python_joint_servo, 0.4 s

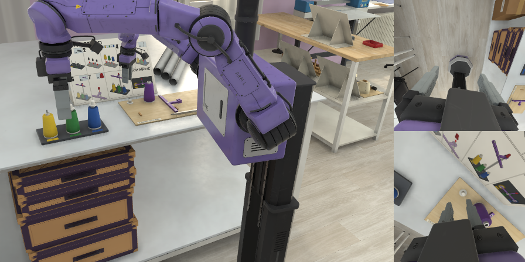R joints 127 30 -69 82 71 -69 -48, 284 -724 1016, 7 -3 -100, -49 -87 -1, 33. L joints 151 -4 19 63 28 -107 53, 554 114 1288, 0 0 -100, 0 -100 0, 94. Torso joints 823. Base. Camera 532 1013 1689, -29 -83 -48, -95 31 4
right.servo_j([2.209, 0.520, -1.198, 1.436, 1.248, -1.206, -0.839])
right.gripper.move(0.033)
left.servo_j([2.629, -0.066, 0.328, 1.093, 0.493, -1.871, 0.918])
left.gripper.move(0.094)
torso.move(0.823)
base.move(0.000, 0.000, 0.000)

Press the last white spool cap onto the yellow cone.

right.servo_j([2.207, 0.547, -1.216, 1.420, 1.256, -1.211, -0.860])
left.servo_j([2.631, -0.066, 0.328, 1.093, 0.493, -1.872, 0.919])
